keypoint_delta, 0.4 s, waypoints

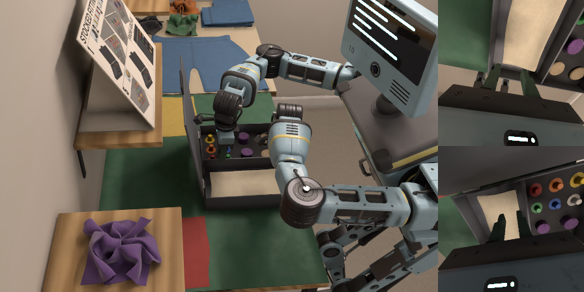R 45 1009 1073, -4 100 -1, -10 0 100, 24. L 225 999 1012, -1 100 1, -10 -1 100, 42. Base. Camera 1126, 2 67 74, 100 -3 0

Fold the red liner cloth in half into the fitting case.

R500500500500500500500500500 L431499352501501500501501500 B500500500
